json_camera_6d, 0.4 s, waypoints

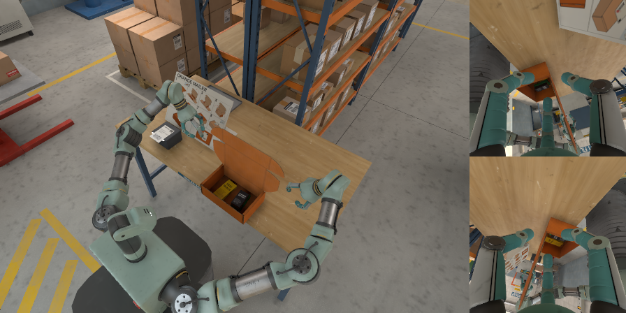R 250 151 1108, -32 26 91, -78 47 -41, 51, tips 0 -34 147, 29 17 146, -29 17 146. L -174 -115 1328, 43 74 52, 45 -68 58, 51, tips 0 34 147, 29 -17 147, -29 -17 146. Base. Camera 1952, 1 -64 -76
{"right": {"position": [0.250, 0.151, 1.108], "rotation": [0.536, 0.843, -0.054, -0.781, 0.470, -0.412], "gripper": 0.051, "thumb": [0.000, -0.034, 0.147], "index": [0.029, 0.017, 0.146], "middle": [-0.029, 0.017, 0.146]}, "left": {"position": [-0.174, -0.115, 1.328], "rotation": [-0.781, 0.012, 0.624, 0.454, -0.675, 0.581], "gripper": 0.051, "thumb": [0.000, 0.034, 0.147], "index": [0.029, -0.017, 0.147], "middle": [-0.029, -0.017, 0.146]}, "base": [0.000, 0.000, 0.000]}

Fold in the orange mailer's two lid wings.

{"right": {"position": [0.174, 0.105, 1.151], "rotation": [0.514, 0.856, -0.058, -0.794, 0.449, -0.410], "gripper": 0.051, "thumb": [0.000, -0.034, 0.146], "index": [0.028, 0.016, 0.147], "middle": [-0.028, 0.017, 0.146]}, "left": {"position": [-0.094, -0.066, 1.288], "rotation": [-0.777, 0.023, 0.628, 0.454, -0.672, 0.586], "gripper": 0.052, "thumb": [0.000, 0.034, 0.147], "index": [0.029, -0.017, 0.147], "middle": [-0.030, -0.017, 0.147]}, "base": [0.000, 0.000, 0.000]}
